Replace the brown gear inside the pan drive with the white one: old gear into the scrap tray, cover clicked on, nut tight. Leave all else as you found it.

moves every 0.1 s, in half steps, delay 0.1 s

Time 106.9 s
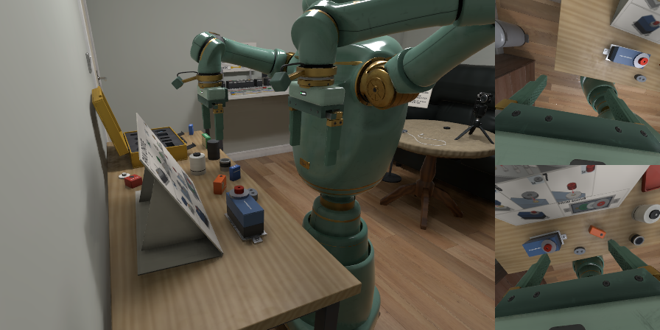C522 R475562466500600500463500593110e472507539 L531552396500600500463500593110e602486383

hold
E490498
E466492
E432484
E400476
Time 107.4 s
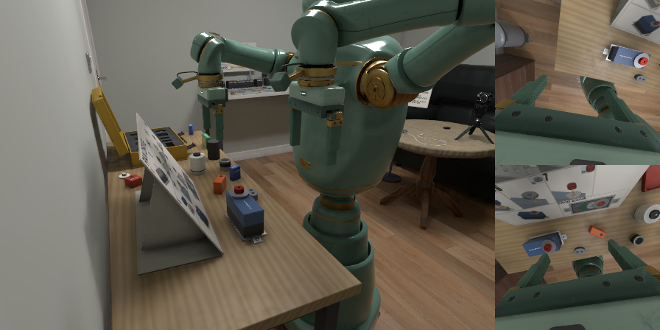C522 R475562466500600500463500593110e472507539 L531552396500600500463499593110e602486383

E377471
E371469
E381472
E407478
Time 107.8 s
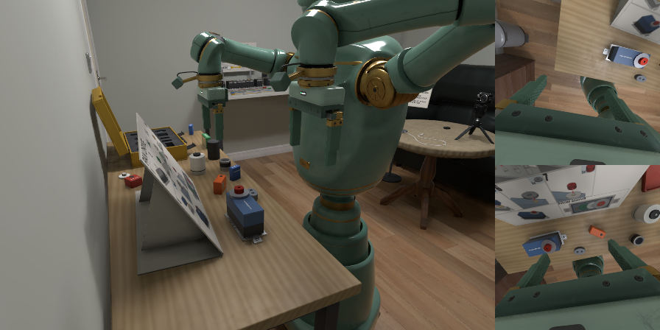C522 R475562466500600500463500593110e472507539 L531552396500600500463499593110e602486383

E443487
hold
hold
hold
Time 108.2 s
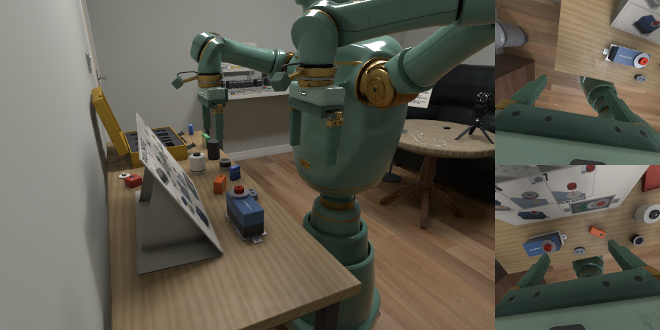C522 R475562466500600500463500593110e472507539 L531552396500600500463499593110e602486383

hold
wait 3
B500504500
B499512500
L502500498 B498520500
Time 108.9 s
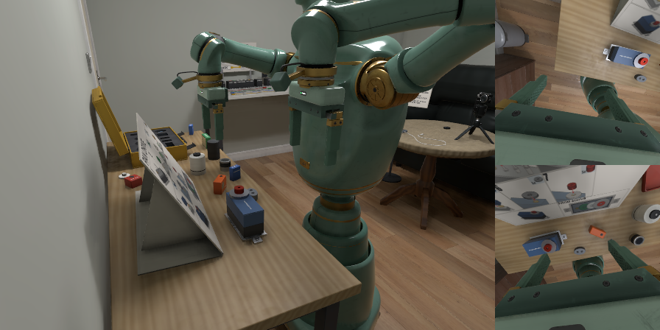C522 R476562466500600500463500593110e472507538 L531552396500600500463500593110e602486382

B498527500
R504498498 B498534500
B497540500
B497545500
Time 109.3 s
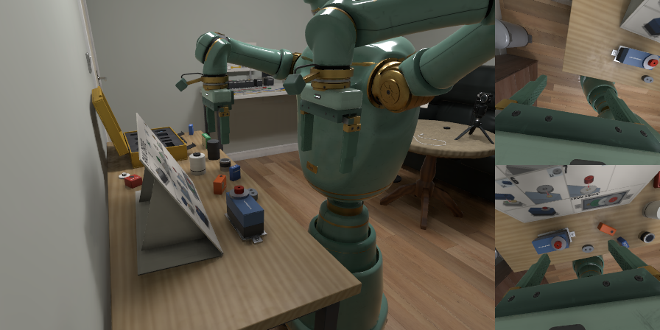C522 R481563456500600500462500593110e477507528 L536552386500600500463500593110e607486372

R502498498 B497547500
B497550500
B496551501
B496549501
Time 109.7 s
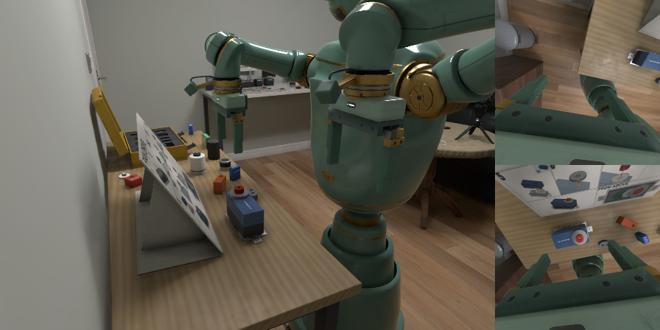C522 R490562438500600500462500593110e486507510 L545552368500600500463500593110e616486354

B497547500
B497543500
B497538500
B498532500
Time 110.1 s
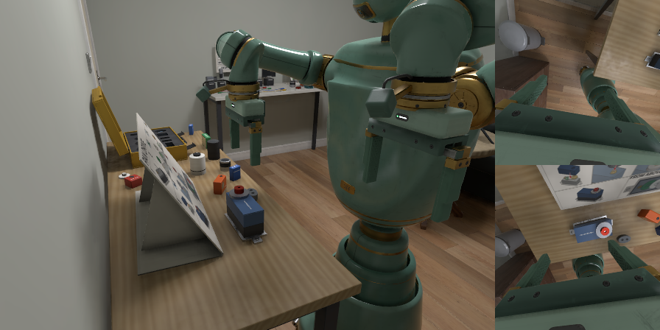C522 R499562419500600500462500593110e495507491 L554552349500600501463499593110e625486335

B499524500
B499516500
B499508500
hold
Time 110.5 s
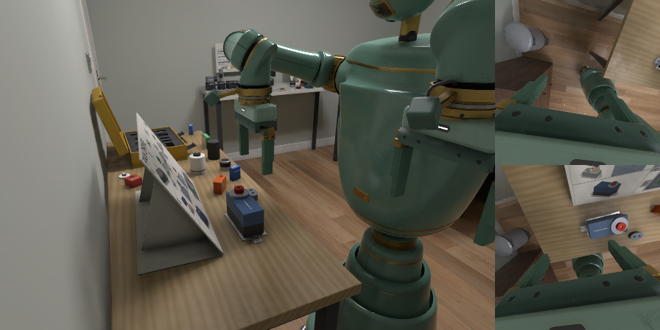C522 R504562409500600500462499593110e500507481 L559553339500600501463499593110e630486326

hold
hold
hold
hold
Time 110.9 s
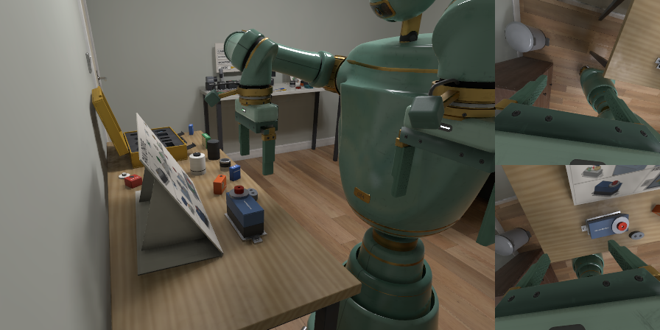C522 R504562409500600500462500593110e500507481 L559552339500600500463499593110e630486325

hold
R499502506500506500460
R497508512500514500460
R494512518500524500460
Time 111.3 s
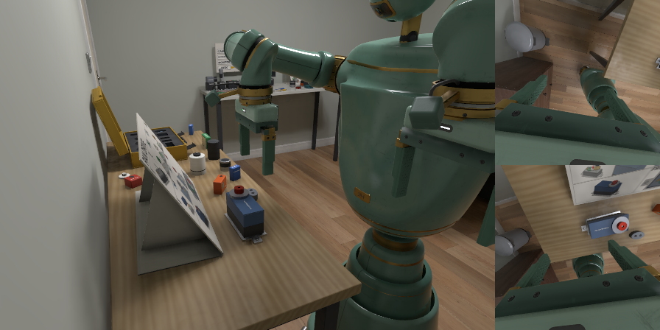C522 R504563409500600500464500593105e500507481 L560552339500600500463499593110e630486325

R492514521500530500476
R492518523500534500500
R492520525500536500500
R491518527500536500500
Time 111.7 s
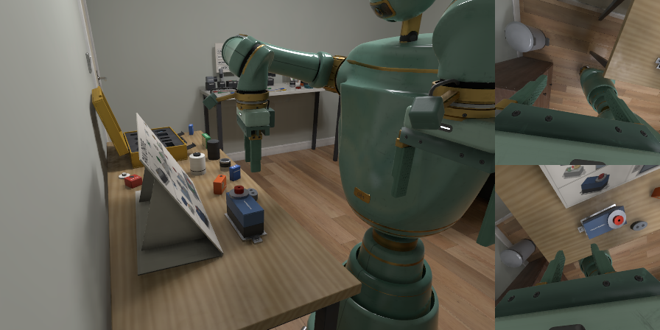C522 R502566413500600500485500599050e498510486 L560552339500600500463499593110e630486325

R491518527500534500500
R492518525500534500500
R492518525500536500500
R492518525500536500500
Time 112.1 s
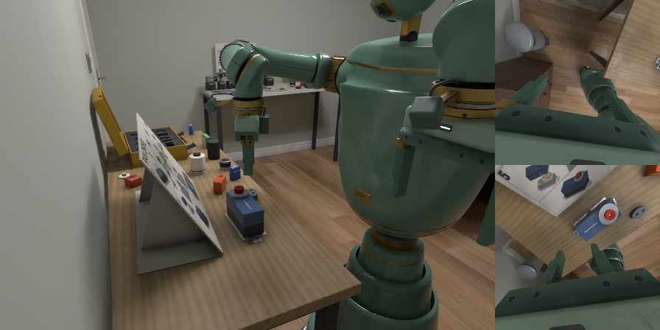C522 R500570419500600500511500599050e496513491 L560552339500600500463499593110e630486325

R492518525500534500500
R492518525500534500500
R492518525500536500500
R492518525500536500500
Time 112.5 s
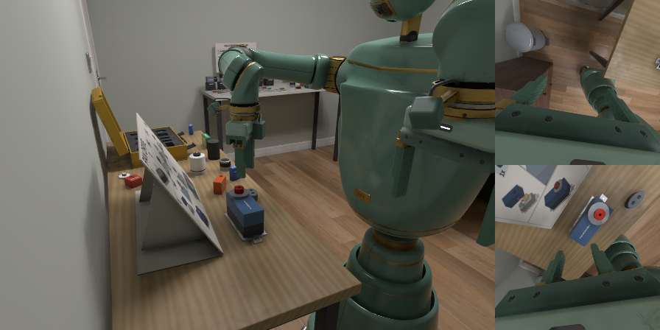C522 R498575425500600500537500593050e495516497 L560552339500600500463499593110e630486325

R492518525500534500500
R492518525500534500500
R492518525500536500500
R492518525500536500500
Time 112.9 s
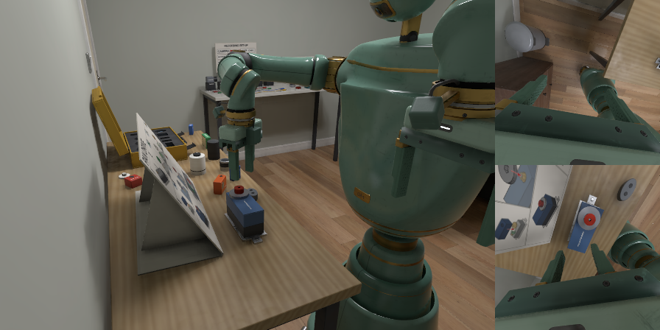C522 R496579430500600500560500580050e494520502 L560552339500600500463499593110e630486325

R492518525500534500500e500524524
R490518525500534500500
R492520525500534500500
R492518525500534500500
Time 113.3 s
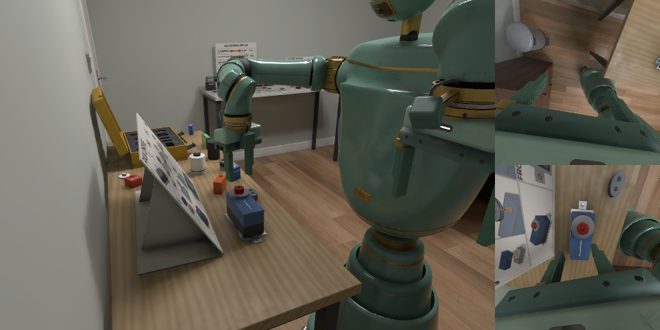C522 R494583435500600500579500561050e494525508 L560552339500600500463499593110e630486325

R492516523500530500500
R494512518500524500500
R497508512502516500500
R499502506502508500500
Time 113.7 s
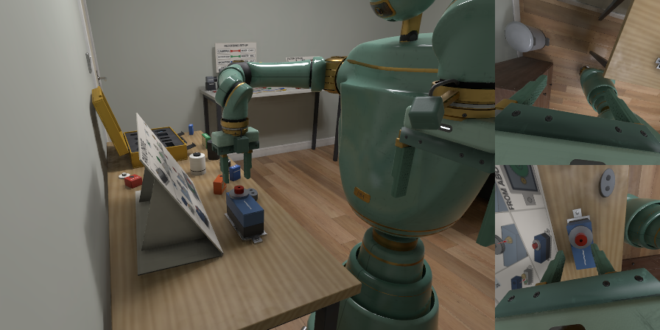C522 R492587440500600499591500542050e495528513 L559552339500600500463499593110e630486325

R500500502
hold
hold
R502502502500508500488
R502504502500516500500
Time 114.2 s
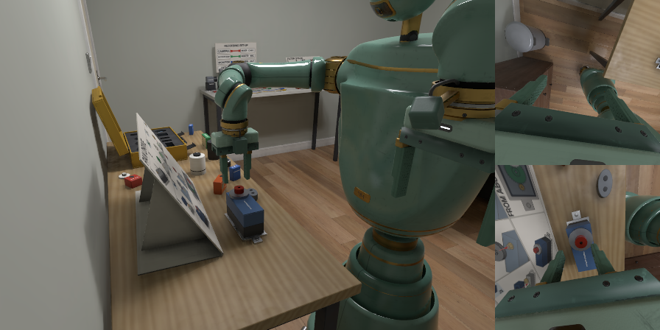C522 R492587441500600500592500538050e495528513 L559552339500600500463499593110e630486325

R504506504500524500500
R505508507500530500500
R505510507500534500500
R505510507498536500500
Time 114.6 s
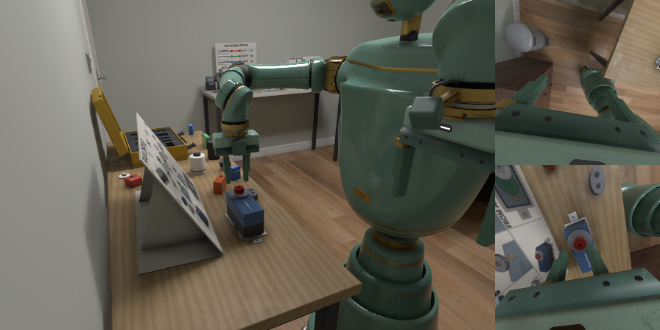C522 R493589442500600500598500522038e495530514 L560552339500600500463499593110e630486325

R503512506498536500500
R502514504500536500500
R502514502500536500500
R502516502500534500500
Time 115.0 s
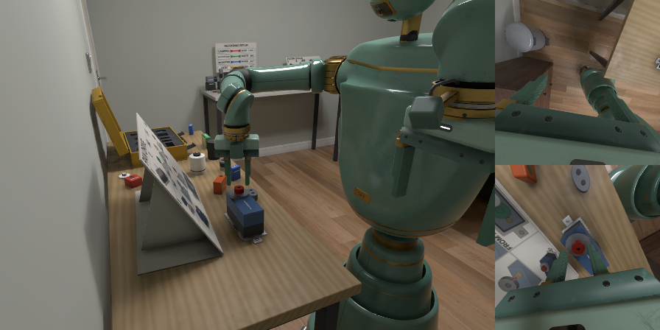C522 R493591443500600500600500495038e495533515 L560552339500600500463499593110e630486325

R502518502500534500500
R502516500500532500500
R500512500500524500500
R500508500500516500500
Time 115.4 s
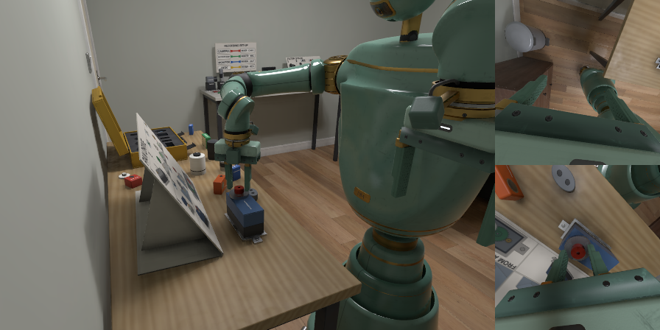C522 R494595443500600500595500469038e496537515 L559552339500600500463499593110e630486325

R500504500
R500500500500502500500
hold
hold
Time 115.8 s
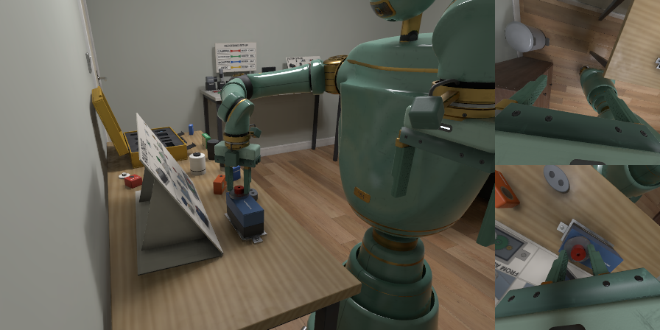C522 R493596443500600500593500462038e496538515 L560552339500600500463499593110e630486325

hold
hold
R502498500
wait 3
R502500502500500500462
hold
hold
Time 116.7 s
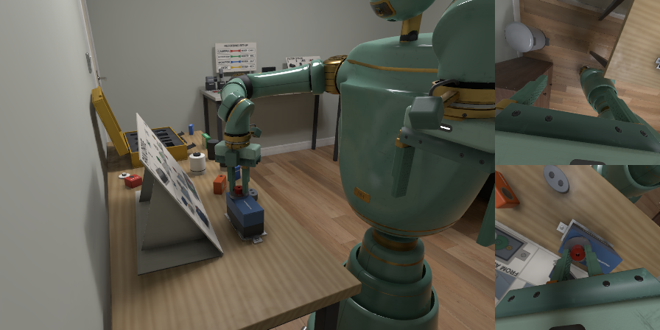C522 R494596443500600500593500462025e496538515 L560552339500600500463499593110e630486325

hold
R500500500500478500500
R500500500500436502500
R500500500500406502500
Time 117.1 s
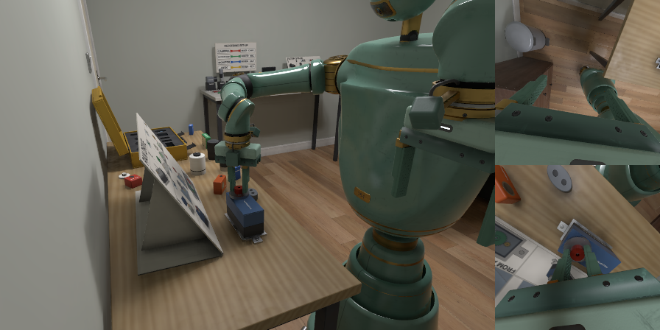C522 R494596443500600500597500474025e496538515 L560552339500600500463499593110e630486325

R500500502500398500500
R500500502500398500500
R500500502500398502500e498484498
R502500502500400502500
